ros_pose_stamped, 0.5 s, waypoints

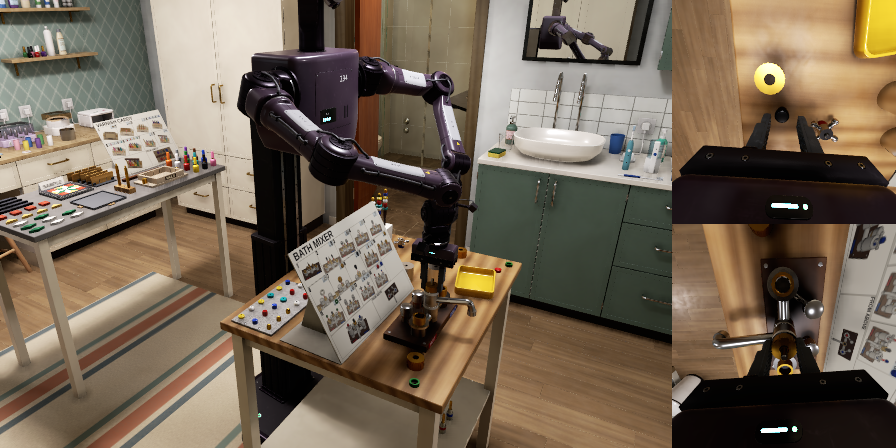R 499 -40 124, 0 0 -100, -98 -20 0, 33. L 328 362 50, 0 0 -100, 12 -99 0, 37. Base. Camera 1047 -1119 814, -58 71 -40, 78 63 -1
right_pose: {position: {x: 0.4991, y: -0.0402, z: 0.1239}, orientation: {x: 0.775, y: -0.632, z: 0.001, w: 0.001}}
right_gripper: {position: 0.0329}
left_pose: {position: {x: 0.3282, y: 0.3616, z: 0.0503}, orientation: {x: 0.998, y: 0.059, z: -0.001, w: 0.001}}
left_gripper: {position: 0.0371}
base: {forward: 0.0000, left: 0.0000, turn_left: 0.000}

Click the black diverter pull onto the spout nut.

right_pose: {position: {x: 0.4989, y: -0.0410, z: 0.1243}, orientation: {x: 0.316, y: -0.949, z: 0.001, w: 0.002}}
right_gripper: {position: 0.0229}
left_pose: {position: {x: 0.3281, y: 0.3611, z: 0.0511}, orientation: {x: 0.998, y: 0.059, z: 0.000, w: 0.001}}
left_gripper: {position: 0.0380}
base: {forward: -0.0008, left: -0.0002, turn_left: -0.001}
